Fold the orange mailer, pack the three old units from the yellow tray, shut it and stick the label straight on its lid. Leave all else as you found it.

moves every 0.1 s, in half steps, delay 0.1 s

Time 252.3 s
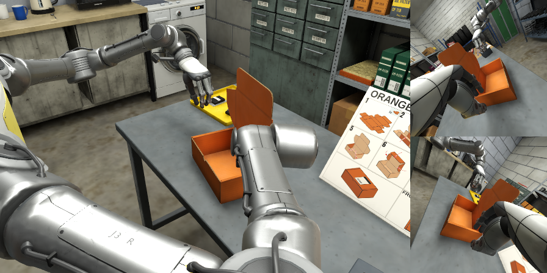C533 R529627407498597524493476597026t515530634i525572636m507572635r489544572e511572288 L493627496516597481437525574026t515470634i526428636m507428635r489456571e388608522

hold
hold
hold
Re500518498
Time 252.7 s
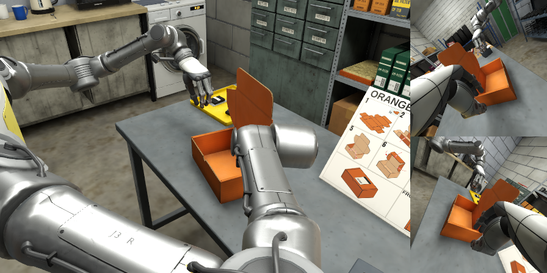C533 R529627407497597524493476597026t515530634i525572636m507572635r489544572e511572288 L493627496516597481437524574026t515470634i526428636m507428635r489456571e389611521

R496500501e498544498 Le506498499
Re496564497
Re494578499
Re493580505
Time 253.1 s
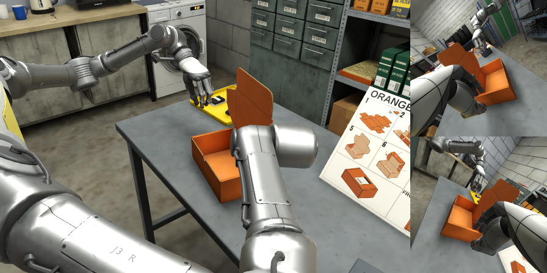C533 R529627407497597524493476597026t515530634i525572636m507572635r489544572e510580287 L493627496516597481437524574026t515470634i526428636m507428635r489456571e389610521

Re491580507 L496500501
Re490584515
Re487590520
Re487584524
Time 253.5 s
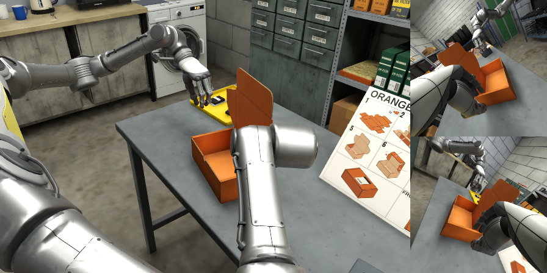C533 R529627407497597524493476597026t515530634i525571636m507572635r489544572e509597289 L493627496516597481437524574026t515470634i526428636m507428635r489456571e389610521

hold
Re497518508
hold
hold
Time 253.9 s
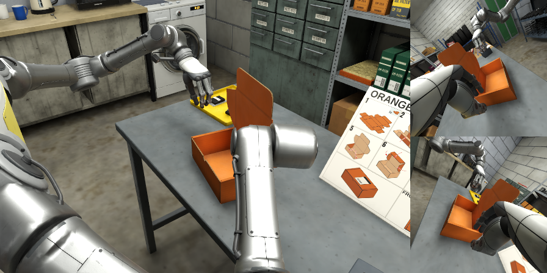C533 R529627407498597524493476597026t515530634i525571636m507572635r489544572e507608292 L493627496516597481438524574026t515470634i526428636m507428635r489456571e389610521

hold
R500496488500506500500 L490498511500494500500
R502492472500514500500 L480494526500488500500
R503488450498522500500 L468488542500480500500
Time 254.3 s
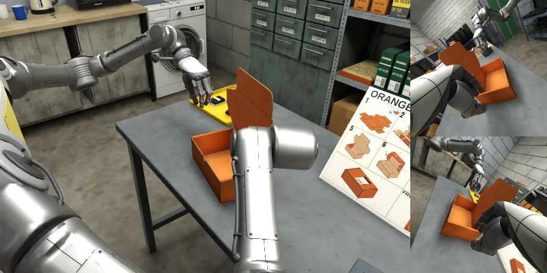C533 R530626405498597524498476597026t515530634i525571636m507572635r489544572e505607289 L492626498516597482434524571026t515470634i526428636m507428635r489456571e386610522

R505484434498528500500 L460486555500472500500
R506484424498532500500 L455484564502468500500
R507484422498534500500 L453484566502466502500
R509482420498536500500 L452484568500466502500
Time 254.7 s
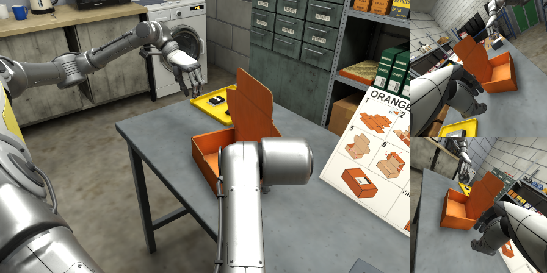C533 R531624391503597523517477596026t515530634i525571636m507572635r489544572e499603278 L484623510519597486422523558026t515470634i526428636m507428635r489456571e376609524

R509482420496536501500 L454484570500466500500
R509484422496536501500e448470438 L454484568502466500500
R509484420498536500500e445476446 L452484568502466502500
R509484422498534500500e446484452 L455484564502468502500
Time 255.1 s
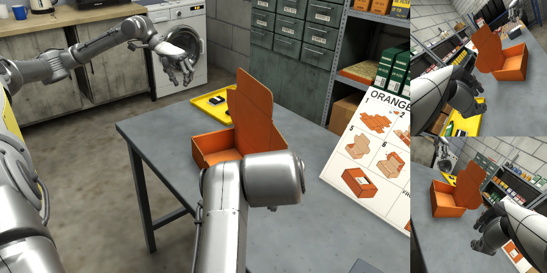C533 R534620374508598520542478588026t515530634i525571636m507572635r489544572e489596263 L475620525521597492409522536026t515470634i526428636m507428635r489456571e362606526

R508484428496532499500 L457486563502470502500
R506488444496524499500 L467490550500476500500
R503492462498516500500 L477494533500484500500
R503496480498510500500 L488498516502492500500
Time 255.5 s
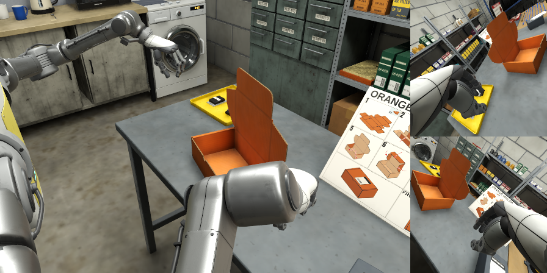C533 R536617360512598517559479578026t515530634i525571636m507572635r489544572e478593255 L467617536521598496404522517026t515470634i526428636m507428635r489456571e352602527

L495498505502496500500
hold
hold
hold
B500506496
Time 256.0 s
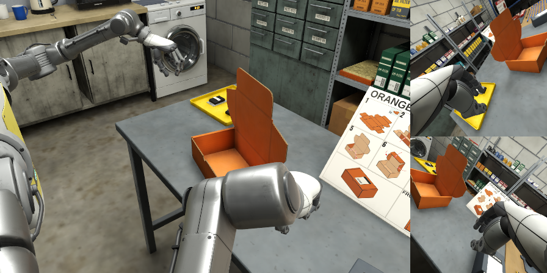C533 R537617358513598516562480576026t515530634i525571636m507572635r489544572e477593254 L467617538521598497403521515026t515470634i526428636m507428635r489456571e351601527

B500515488
B499527480
L495504507 B499537473
B500546466
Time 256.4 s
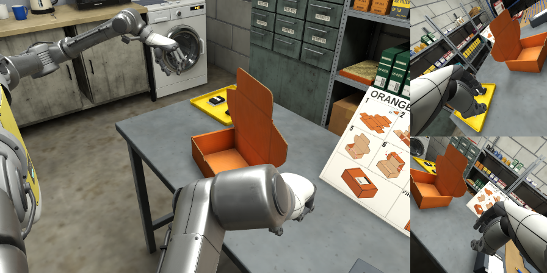C533 R533617357513598516564480574026t515530634i525571636m507572635r489544572e470593256 L469617539521598497404521518026t515470634i526428636m507428635r489456571e352601532

B500553460
B500560455
B501565451
B501567449
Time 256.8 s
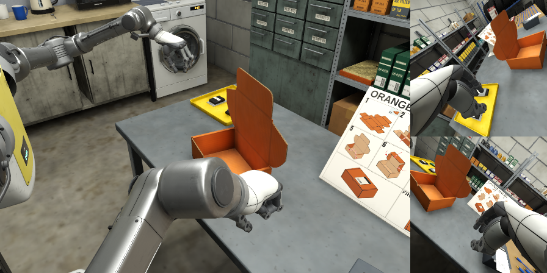C533 R516617359515598514573480565026t515530634i525571636m507572635r489544572e435593268 L477617548520598494407521530026t515470634i526428636m507428635r489456571e362601560

B501568449
B500567450
B500563452
B500558456
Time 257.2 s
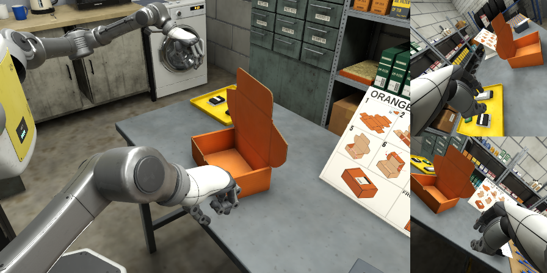C533 R500617364517598511581480555026t515530634i525571636m507572635r489544572e412593281 L486617556519598491412521542026t515470634i526428636m507428635r489456571e372601579

B501552461
B500544467
B499534474
B499524482
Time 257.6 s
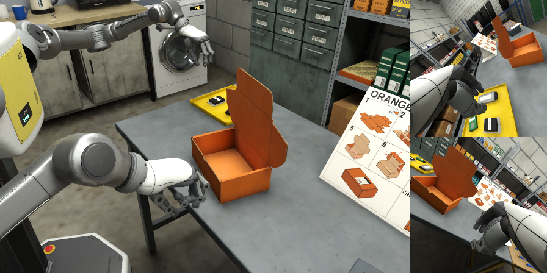C533 R485617369518598509588480544026t515530634i525571636m507572635r489544572e385593299 L496617561518598488418521553026t515470634i526428636m507428635r489456571e387601600

B500513491
hold
hold
hold
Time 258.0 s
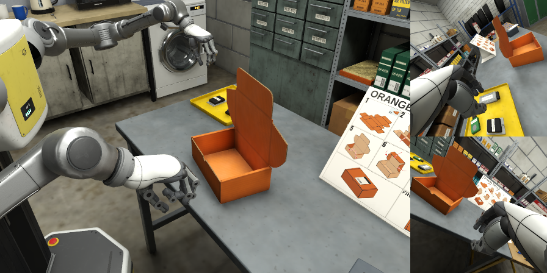C533 R482617370518598509589480542026t515530634i525571636m507572635r489544572e382593302 L498617562518598488419521555026t515470634i526428636m507428635r489456571e389601602

hold
hold
hold
hold
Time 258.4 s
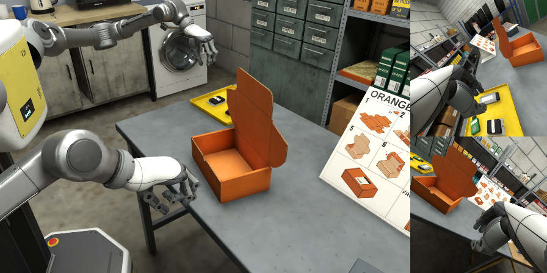C533 R482617370518598509589480542026t515530634i525571636m507572635r489544572e382593302 L498617562518598488419521555026t515470634i526428636m507428635r489456571e389601602

hold
L507504511502506502500t500501500i500499500m500499501
L519512527505512505500t499505500i500496500m500495501
L536522547511520510500t499508499i500492499m500492500
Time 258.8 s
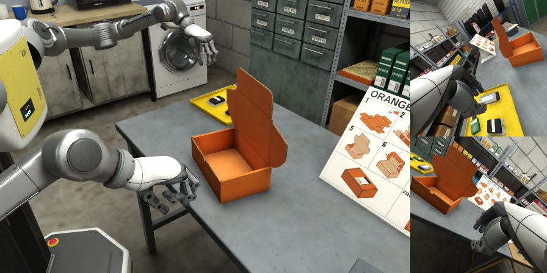C533 R482617370518598509589480542026t515530634i525571636m507572635r489544572e382593302 L499618564516598489421520558027t515471634i526428636m507428635r489456571e392601602

L548528561512526514500t498510500i500490500m500490500
L552530566514528516500t498510500i500489500m500490500
L548530563514528514500t498511500i500489500m500490500
L537522552513522510500t498511500i500490500m500490500
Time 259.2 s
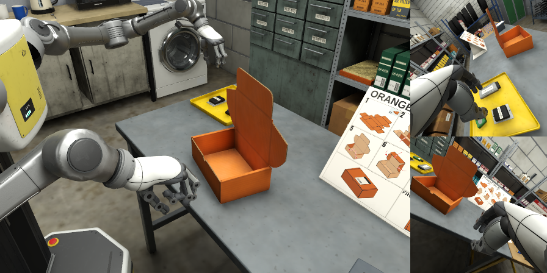C533 R482617370518598509589480542026t515530634i525571636m507572635r489544572e382593302 L507624575506600494430509571048t513481634i526417636m507417636r489456571e405597596

L526514534509516507500t499508500i500492500m500492500
L510504517
L501498506
hold
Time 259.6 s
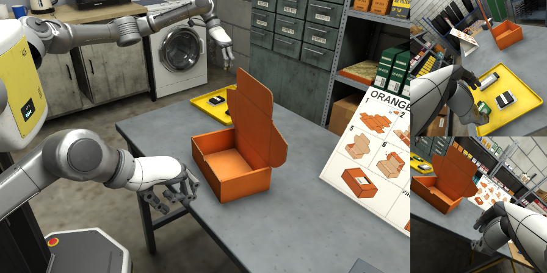C533 R482617370518598509589480542026t515530634i525571636m507572635r489544572e382593302 L513628583500600499440500580070t512492634i526406636m507406636r489456571e417593590

hold
L498500500
hold
L498498498
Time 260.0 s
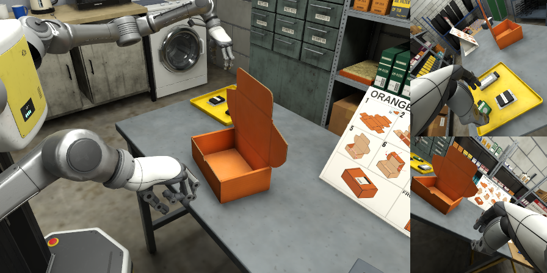C533 R482617370518598509589480542026t515530634i525571636m507572635r489544572e382593302 L513628584500600500439500579071t512492634i526405636m507406636r489456571e417593590

hold
hold
hold
L493512491t500498500i500502500m499503500
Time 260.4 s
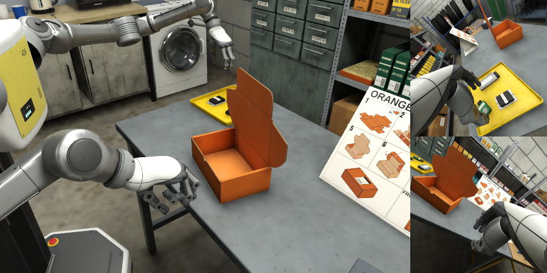C533 R482617370518598509589480542026t515530634i525571636m507572635r489544572e382593302 L514628583500600500439500579071t512492634i526405636m507406636r489456571e417593590

L489530480500502500500t500497500i500501500m499502500
L484552470t500489499i500504500m500505499r500500498
L481568461t500499500i500501500m500501500r500500501
L479578461500502500500i500501500r500500501
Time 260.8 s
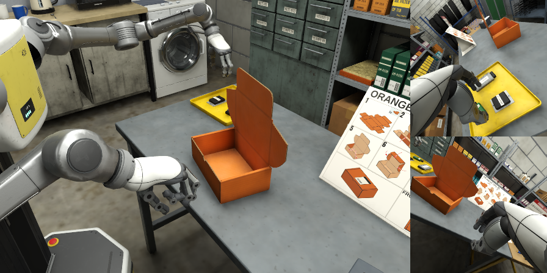C533 R482617370518598509589480542026t515530634i525571636m507572635r489544572e382593302 L511636578500600500440500580061t513486634i526408636m507410635r489456570e414597590

L483578465
L487574476m500499500
L492566487
L497552495
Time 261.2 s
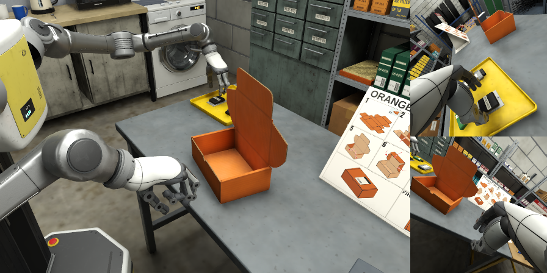C533 R482617370518598509589480542026t515530634i525571636m507572635r489544572e382593302 L508653572500600500441500581065t512489634i526408636m507408636r489456571e410608590

L498540500
L498526500
L498516500
L498506502
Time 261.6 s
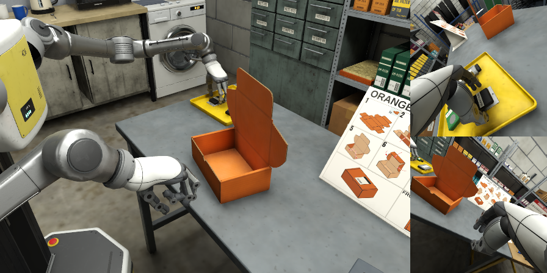C533 R482617370518598509589480542026t515530634i525571636m507572635r489544572e382593302 L508661572500600500441500580065t512490634i526408636m507408635r489456571e409612588

hold
hold
L498498500
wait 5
Lt500497500i500502500m500504500
Lt501496500i500504500m500505500
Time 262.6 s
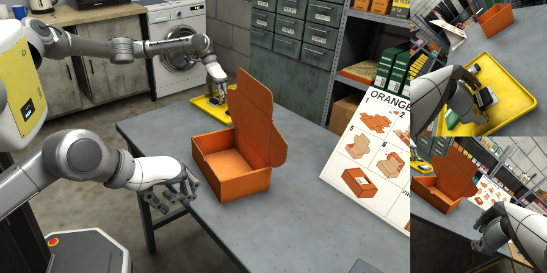C533 R482617370518598509589480542026t515530634i525571636m507572635r489544572e382593302 L508661572500600500441500581064t512489634i526409636m507409636r489456571e409612588

Li500504500m500505500
Lt501496500i500505500m500505500
Lt501496500i500505500m500505500
Lt501496500i500505500m500505500
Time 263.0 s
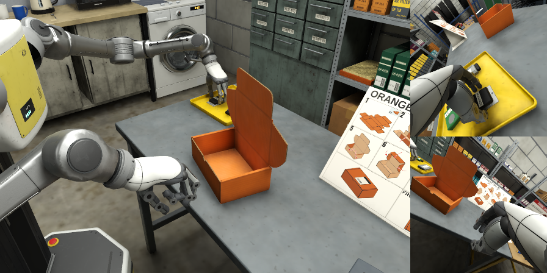C533 R482617370518598509589480542026t515530634i525571636m507572635r489544572e382593302 L508661572500600500441500581052t513484634i526415636m507416636r489456571e409612588

Lt501496500i500506500m500505500
Lt501496500i500506500m500505500
Lt501496500i500506500m500506500
Lt501496500i500506500m500506500
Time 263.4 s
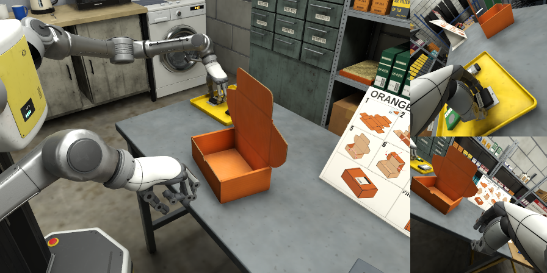C533 R482617370518598509589480542026t515530634i525571636m507572635r489544572e382593302 L508661572500600500441500581042t514480634i526422636m507422636r489456571e409612588

Lt500495499i500503499m500503499
Lt501482496i499508498m500507497r500500497
L498498500t503470492i498513496m500512495
Lt503468491i498515496m500514495r500500497
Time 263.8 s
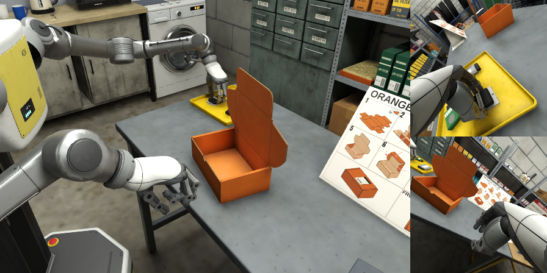C533 R482617370518598509589480542026t515530634i525571636m507572635r489544572e382593302 L508661572500600500441500581039t514478634i525423635m507423635r489456569e409612588

Lt503468491i498517496m499516495r500500497
Lt503468491r500500497
Lt503468491r500500497
Lt503468491r500499497
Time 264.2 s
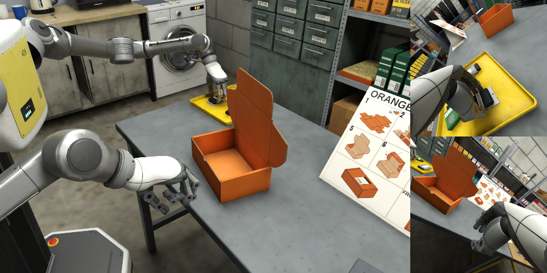C533 R482617370518598509589480542026t515530634i525571636m507572635r489544572e382593302 L508661572500600500441500581038t514478634i525424636m506424635r489456566e409612588

Lt503467491r500499497
L496490499t503467490r500499497
L496478497t503467490
L497458492500498500500t503468490r500499498
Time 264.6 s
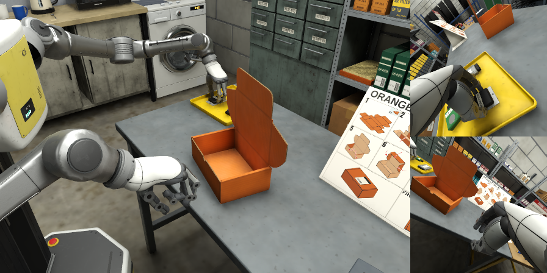C533 R482617370518598509589480542026t515530634i525571636m507572635r489544572e382593302 L508660572500600500441500581038t514478634i525424636m506424636r489455562e409612588

L497434481500494500500t503468490m500515494
L498414469500490500500t503468490r500499499
L500402458500488500500t502468490e502464512
L493410445500484500500t502468490
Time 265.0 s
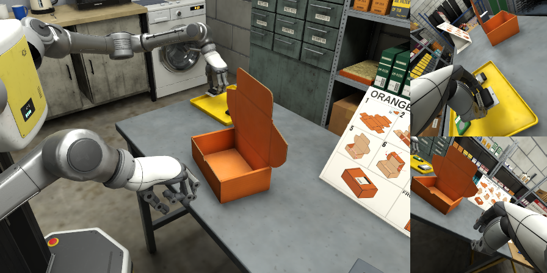C533 R482617370518598509589480542026t515530634i525571636m507572635r489544572e382593302 L508646567500600500436500577038t514478634i525424636m507424635r489454560e408608590

L483430433500480500500t502468491
L471452419498478500500t502468491
L460474408498476500500t502468490
L453488401498474500500t502468490
